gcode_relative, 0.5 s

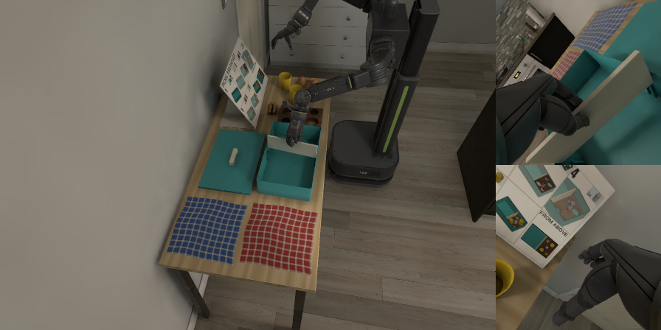R 566 58 188, 0 0 -100, 100 0 0, 81, tips 13 -10 103, 18 89 104, 3 90 105, -11 90 102, -24 88 86. L 436 700 136, -3 6 -100, -23 -97 -5, 2, tips 12 -31 104, 18 -45 105, 6 -44 105, -9 -36 47, -18 -35 43. Base. Camera 341 1705 1229, 18 -61 -77, -98 -20 -7

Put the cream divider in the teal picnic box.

T1 G91 G1 X0.3 Y-0.1 Z-0.2
T2 G91 G1 X0.0 Y0.4 Z-4.3 A-0.2 B0.0 C4.3 S0.0
T2 M100 (middle) -0.2 1.1 -1.2
